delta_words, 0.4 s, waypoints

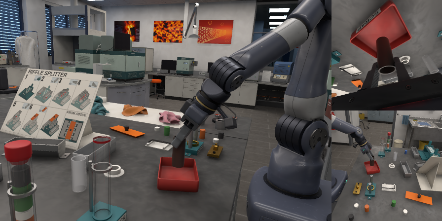R 49 223 618, -46 86 20, -39 0 -92, 35. Base. Camera 341, 1 22 98, 100 -5 0

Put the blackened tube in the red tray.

R down 31 tipaway 0 close 10 B500500500
